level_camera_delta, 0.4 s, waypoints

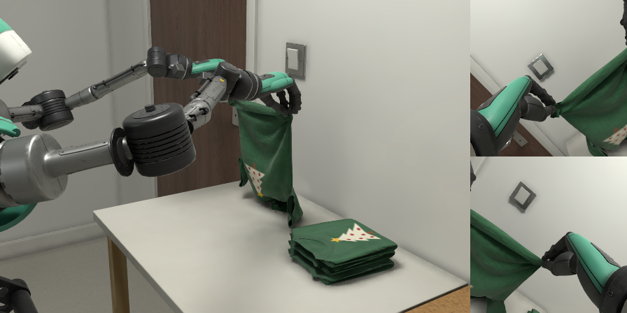R 121 280 1253, 48 78 39, 58 -62 53, 0, tips 15 41 125, 22 52 126, 4 49 125, -13 47 122, -28 49 109. L -5 283 1458, 58 79 20, -74 61 -27, 0, tips 15 -37 125, 21 -51 126, 7 -53 127, -12 -47 122, -28 -49 109. Base. Camera 593, 0 30 95, 100 -1 0

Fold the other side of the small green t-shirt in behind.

R466536479494500507501t505536481i497478490m501492495r500500500l500500500 L465535480498501509500t505463481i497522490m499512493r500499500l500500500 B500500500
